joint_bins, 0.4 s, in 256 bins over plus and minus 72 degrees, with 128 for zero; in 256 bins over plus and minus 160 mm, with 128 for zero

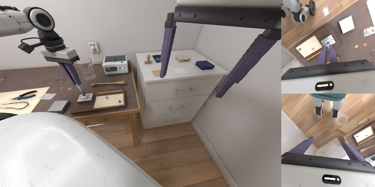R joints 134 2 -96 75 -46 97 -106, 369 51 309, 0 0 -100, 0 100 0, 128. L joints 43 115 -38 107 109 -91 21, 281 541 154, 0 0 -100, -34 94 0, 11. Torso joints 227. Camera 138 46 450, 60 40 -69, 55 -83 0

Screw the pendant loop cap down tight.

128 128 128 128 128 128 128 255 136 124 124 128 125 123 49 0 128
